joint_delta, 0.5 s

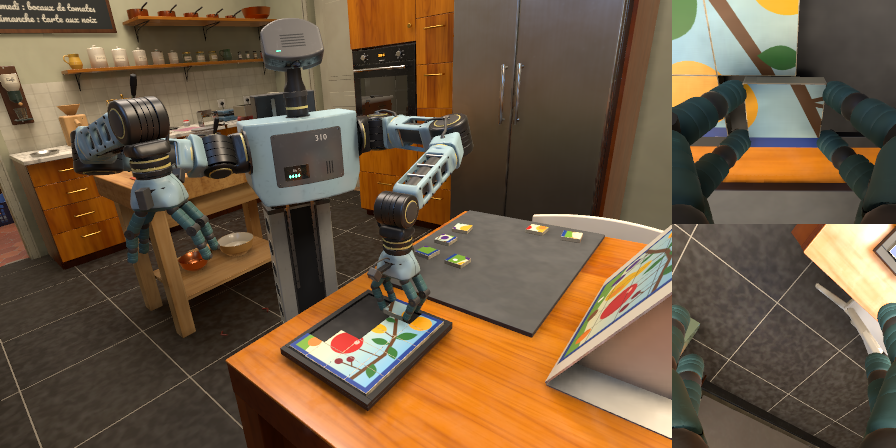R joints 125 68 -108 98 -75 103 144, 452 -362 260, 0 0 -100, 43 91 0, 112, tips 19 -66 131, 19 66 131, -19 66 131, -19 -66 131. L joints 94 18 -109 82 -84 73 -93, 503 50 44, 0 0 -100, -91 -42 0, 45, tips 19 31 131, 19 -30 131, -19 -30 131, -19 31 131. Torso joints 636. Base. Camera 1146 -302 526, -88 31 -36, 36 93 -9

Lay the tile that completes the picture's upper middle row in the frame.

Ri500500500m500500500r500500500 L492497492502483484508486t500500500i500501500m500501500r500499500 B500500500
